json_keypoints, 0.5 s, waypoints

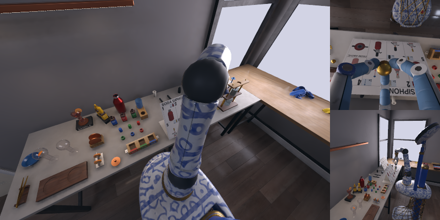R 287 -352 339, -3 1 -100, 51 86 -1, 20, tips 0 -20 146, 15 8 147, -15 9 146. Base. Camera 6 108 789, 56 -35 -75, -53 -85 0
{"arm": {"points": [290.8, -353.3, 458.5, 276.7, -369.3, 338.7, 297.2, -334.4, 338.5], "thumb": [0.0, -19.8, 146.1], "index": [15.2, 8.2, 146.7], "middle": [-15.3, 8.8, 146.3]}, "base": [0.0, 0.0, 0.000]}

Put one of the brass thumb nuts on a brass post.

{"arm": {"points": [292.0, -351.9, 459.0, 281.5, -361.7, 339.2, 294.7, -339.3, 339.0], "thumb": [0.0, -11.6, 142.6], "index": [4.2, 3.2, 140.7], "middle": [-6.3, 1.8, 141.3]}, "base": [-12.9, -20.5, 0.014]}
